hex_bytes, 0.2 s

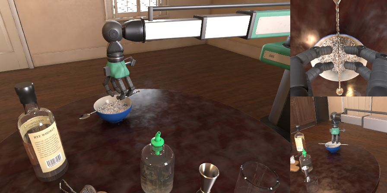R -110 359 673, 0 100 0, 73 0 -68, 21, tips 18 -18 130, 18 18 130, -18 18 130, -18 -18 130. Camera 444, -1 47 88, 100 2 0

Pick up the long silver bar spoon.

8018008C8800800800D59800800800800800800800800800800800800
